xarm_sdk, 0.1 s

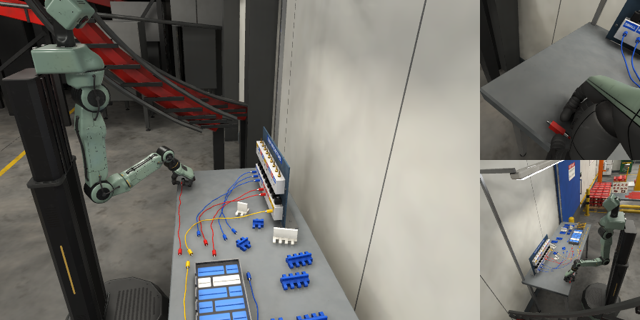R 403 247 4, -21 27 -94, 97 15 -17, 13, tips 22 34 129, 23 79 131, 8 53 90, -13 48 80. Base. Camera 387 -1327 885, 19 88 -43, 98 -21 1
arm.set_servo_cartesian([403.1, 247.4, 4.1, -169.6, -16.8, 95.4])
arm.set_gripper_position(94)
arm.move_thumb(22.0, 34.2, 128.6)
arm.move_index(23.1, 79.3, 130.7)
arm.move_middle(8.2, 52.6, 89.7)
arm.move_ring(-13.3, 48.0, 79.7)
base.move(0.0, 0.0, 0.0)

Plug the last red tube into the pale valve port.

arm.set_servo_cartesian([403.1, 247.7, -0.5, -169.6, -16.7, 95.3])
arm.set_gripper_position(96)
arm.move_thumb(22.1, 33.5, 128.5)
arm.move_index(23.1, 79.6, 130.6)
arm.move_middle(8.2, 52.6, 89.9)
arm.move_ring(-13.3, 48.7, 79.3)
base.move(0.1, 0.0, 0.0)
